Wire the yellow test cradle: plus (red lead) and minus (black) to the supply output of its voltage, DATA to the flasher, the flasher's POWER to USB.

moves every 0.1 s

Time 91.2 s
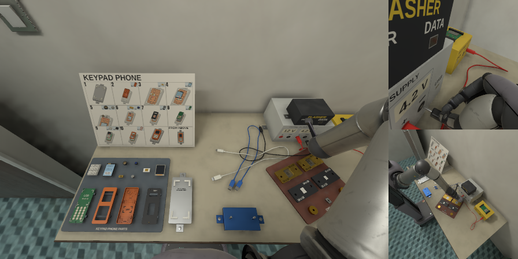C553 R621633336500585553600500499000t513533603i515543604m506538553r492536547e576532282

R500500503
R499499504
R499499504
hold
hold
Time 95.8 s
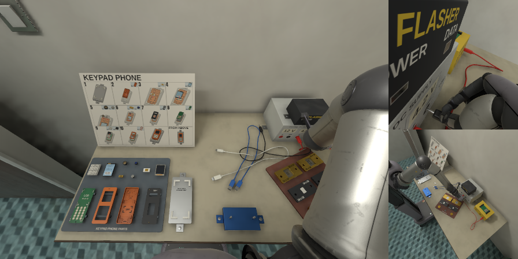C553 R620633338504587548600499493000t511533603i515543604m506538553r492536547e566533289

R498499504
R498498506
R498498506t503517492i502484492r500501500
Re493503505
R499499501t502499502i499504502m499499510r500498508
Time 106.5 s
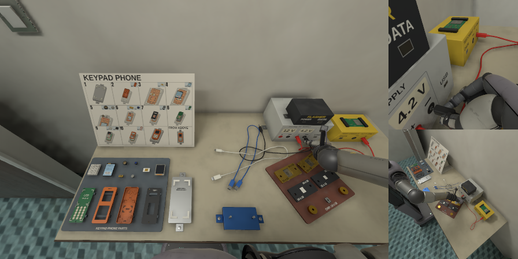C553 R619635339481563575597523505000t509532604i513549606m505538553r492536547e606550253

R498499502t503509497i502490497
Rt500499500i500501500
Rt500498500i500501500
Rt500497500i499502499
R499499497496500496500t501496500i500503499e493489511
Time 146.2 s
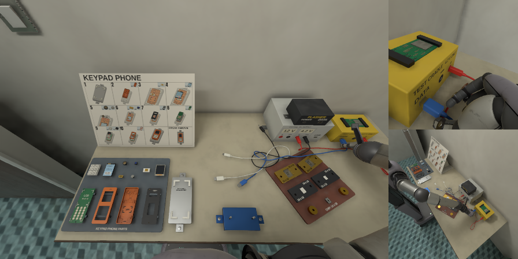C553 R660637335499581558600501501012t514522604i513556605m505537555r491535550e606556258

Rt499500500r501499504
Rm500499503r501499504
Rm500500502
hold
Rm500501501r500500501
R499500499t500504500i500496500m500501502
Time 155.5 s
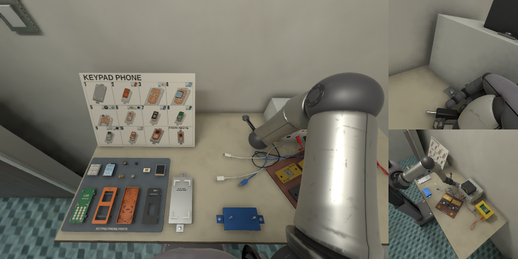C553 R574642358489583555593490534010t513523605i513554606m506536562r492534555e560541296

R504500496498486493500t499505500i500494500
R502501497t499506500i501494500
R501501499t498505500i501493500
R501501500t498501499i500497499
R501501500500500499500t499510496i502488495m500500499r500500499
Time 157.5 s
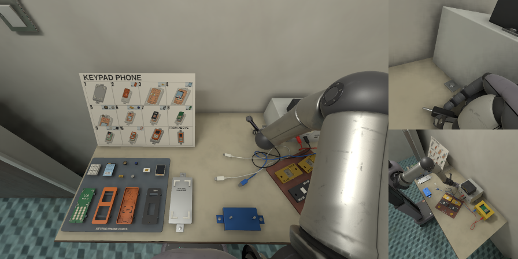C553 R574642356479585549592499540005t515525604i513549605m506537558r492534551e564539293

hold
Rt497504500i500498500m500500505r500500505
hold
Rt497505500i500497500
Rt499508497i501493497m499500500r499500500
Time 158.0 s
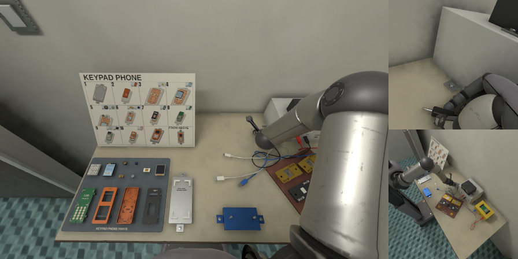C553 R574642356479585549592499540003t515527605i513549605m506537562r492534556e564539293

Rt500517494i503484493m500500497r500500497
Rt501524489i504478488
R500501500500500500500i504479489m500500497
Ri504479489m500500497r500500498
R500500500r500500498
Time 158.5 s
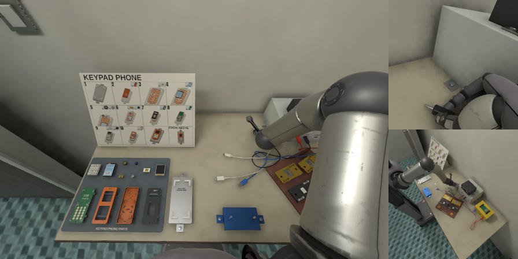C553 R574642356479585549592500540000t515529604i514547604m505537558r492534552e565539293

Rm500500497r500500498
hold
Rm500500498r500500498
Rm500500498r500500498
R500497499
R499493499m500501498r500501498
R497480495500502500500t500519492i503482491
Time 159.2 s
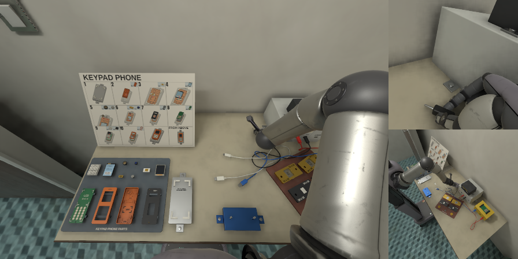C553 R573641355479585549592500540000t515529604i514547604m506538553r492534548e564538293

R492462489500504500500t499512496i502488496
R493449478500507500500t499509497i501491497m500500499r500501499
R498446467500510499500t500509497
R505449458500512499500t501512496i502487495r499501499
R511453454499512499500t502515495i503485494
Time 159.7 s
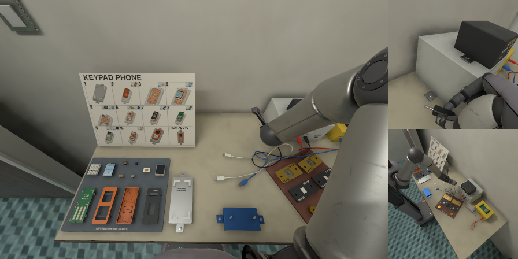C553 R574622344485585551596499529001t514529604i514548605m506538552r491536547e558522282

R517456453499512500500t502517493i503483492
R524459454499512500500t502520492i503481491
R534464458499512500500t502522491i501479489
R544471463499511500500t503523490i502478488
R552478470499509500500i504478489
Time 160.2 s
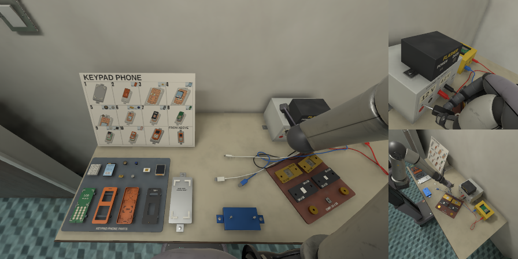C553 R587607327494585552599500513001t514529604i514547605m506538552r491536546e554508264

R558484476500508500500t502516494i502485493
R561489482500507499500t501509497i501491497
R563493486500506499500
R564497490499506499500
R565500492499505500500t499509497i502490496
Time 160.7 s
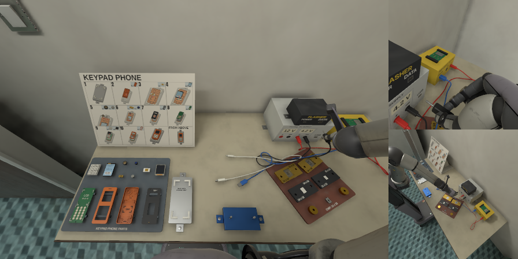C553 R613603321499586552600500503001t516529604i513548605m506538552r491536546e564508257

R565504495499505499500
R565508497500505499500
R564513499500505499500t499511497i502489496
R563519502t499513495i502487494
R560525505500504500500t499516494i502484493
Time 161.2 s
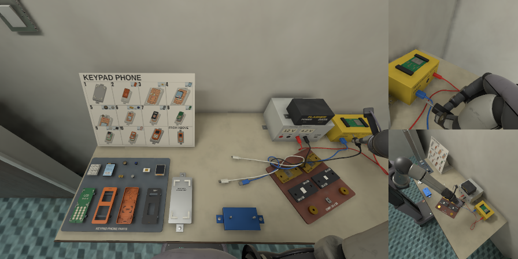C553 R641608321502586551600500497001t516529604i514547605m506538552r491536546e578517261

R556531509t499518493i503482492
R552535512500503499500t500520492i504481491
R549539515500503499500t500523490i504478489
R546542516
R545544517500503499500
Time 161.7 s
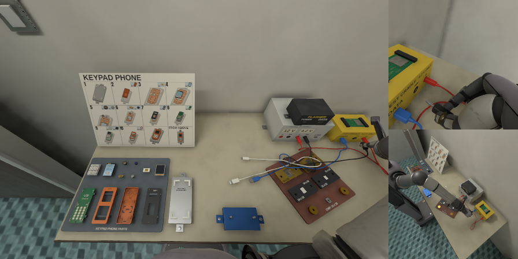C553 R662624326504586551600500493000t516529604i514547605m506538552r491536546e591536270

R540541516
R533534514
R522523510501501500500
hold
R503504502
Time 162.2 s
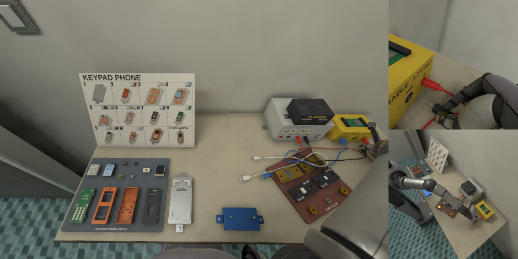C553 R674636331505586551600500491000t516529604i514547605m506538552r491536546e594556279

Rt498515494i502484493
R499499500t498509497i501491496
Ri499490496
hold
Ri500491497
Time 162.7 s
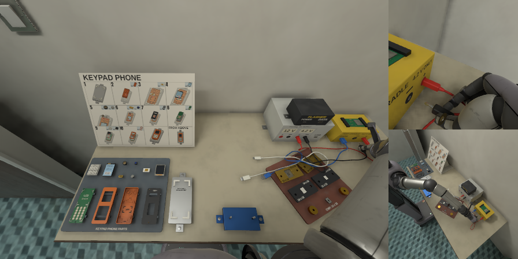C553 R674636331505586551600500491002t515528604i514547605m506538552r491536546e594557279

hold
R499499502500499499500
R499498506499497500500
R500498510498496500500
R500498513497495500500
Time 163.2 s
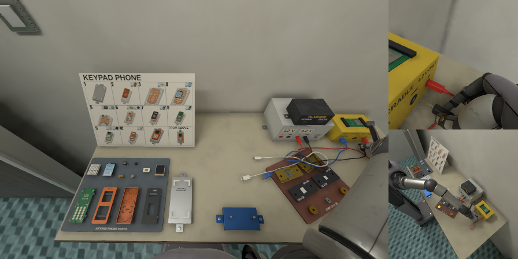C553 R674636333503587550600500494001t515529604i514547605m506538552r491536546e594558280

R499499512497496500500
R499499508499497500500
hold
hold
hold
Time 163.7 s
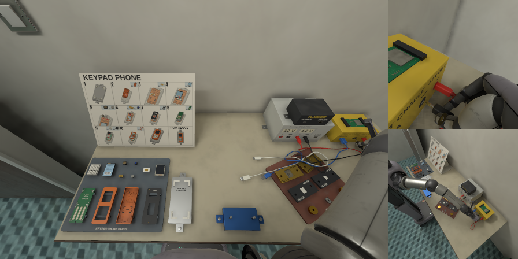C553 R674636336502587549600500498001t515528604i514547605m506538552r491536546e593561282

hold
hold
R499498500499495499500
R499498501499492499500
R499498502499492500500
R499498503500495500500
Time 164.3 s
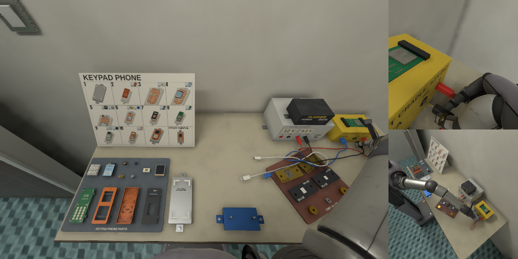C553 R674636336499588548600499504001t515528604i514547605m506538552r491536546e595561280

R499498504
R498499504
hold
hold
hold
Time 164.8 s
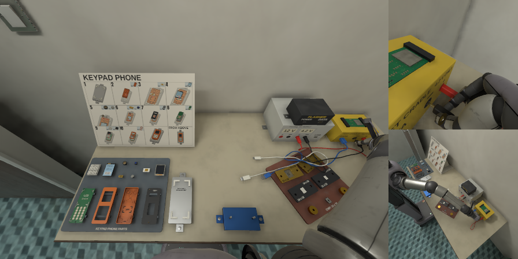C553 R674636338498588548600499506001t515529604i514547605m506538552r491536546e595562280

R499499503t500512496i502488495
R498499505t500514495i502486494
R498499507
R498499508t501518493i503483492
R498499507t502521491i504480490
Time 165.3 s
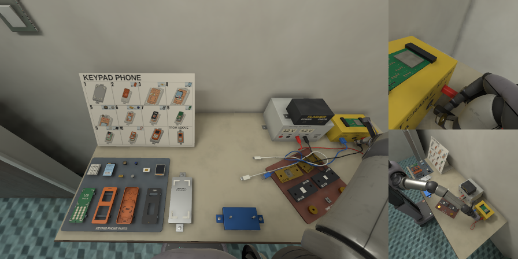C553 R674636339498588548600499506001t515529604i514547605m506538552r491536546e594564281

Rt502524490i504477488
Rt502526487i504475485
Rt503529485i506472483
Rt503530484i506471482
hold
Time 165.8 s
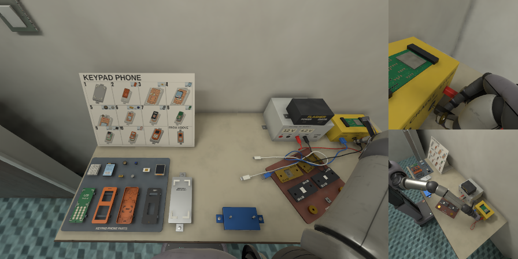C553 R674636340498588548600499506000t515530604i514546605m506538552r491536546e594564282

Rt501516494i503484493
R498499502t500499500i500499500
Rt500498500i500501500
Rt500498500i500502500
R500499497502501500500t501497500i500503500
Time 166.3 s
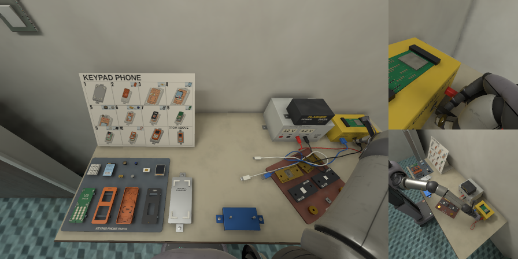C553 R673636340498588548600499506004t514527604i513549605m506538552r491536546e594564281

R500500491504502500500
R500500486507502501500t500499500i500501499
R498500485509502501500t499499500i500502500m500500502r500499504
R498501485509502501500t498499500i499503500m500499506r501498505
R497501486509503500500r500499504
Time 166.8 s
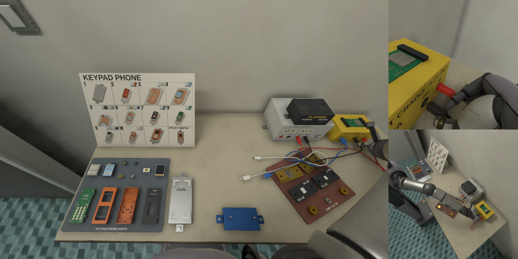C553 R674636336499583556600500503008t514524604i513553605m506537555r491535550e600560273

R497500490508502500500r500499502
R497499494m500500502r500500502
Rm500500502r500500503
Rr500500503
Rm500500502
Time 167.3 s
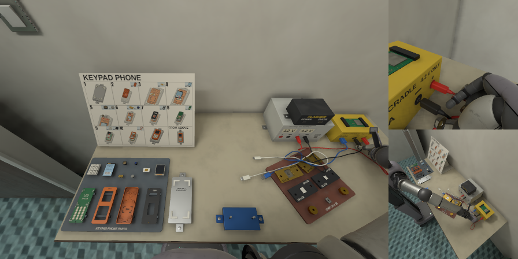C553 R673636333500579561600499501008t513524604i513554605m506537559r491534554e605560264

hold
Rt499503500i500497500m500500503r500500501
R498499499t499504500i500496500
R497500500
Rt500503500i500496500
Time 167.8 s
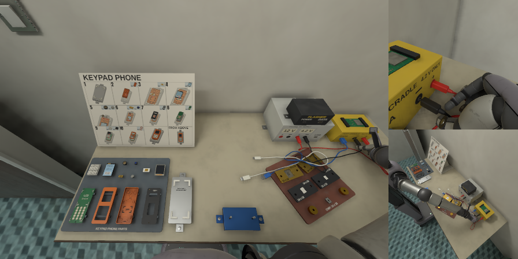C553 R673636334500579562600500501003t512528604i513551605m506536563r491534555e605560264

Rt500503500i500496500
R498499499t500503500i500496500
Rt500503500i500495500
R499499501t500503500i500495500
R500499503t500503500i501495499
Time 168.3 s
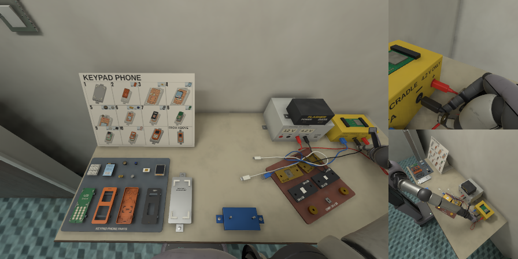C553 R673636334500579561600500501000t513532604i514545606m506536563r491534555e605560264

R500499505t500504500i501494498
R501499507t500504500i501494498
R499499508t500505500i500496499
R498499509t501503500
R496499510t501501499
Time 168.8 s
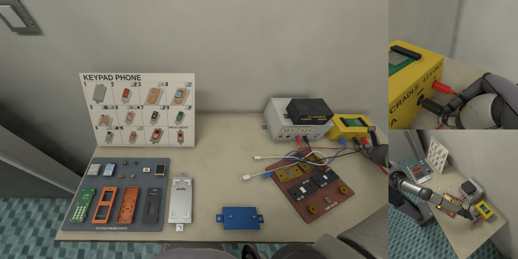C553 R673637335500579561600500501000t511531606i514543605m506536563r491534555e604561267

R496498511t502509497i501495498
R496498513t503515495i502490496m500500498r500500498
R495498514t503520493i503485493m500500497
R495498516t504520493r500500498
R494498515m500500497r500500498
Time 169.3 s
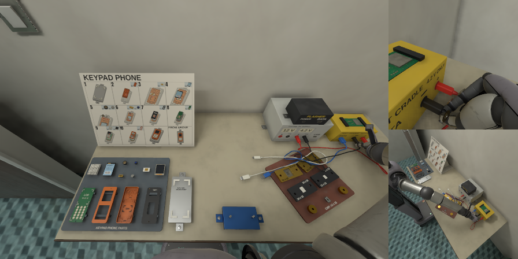C552 R673637337500579561600499500000t511534605i514543605m506537560r491534553e602561270

Rm500500497r500500498
Rr500500498
Rm500500497r500500498
Rr500500498
Rm500500497r500501498
Rr500501498
R495498512t504515494i503485494r500500499
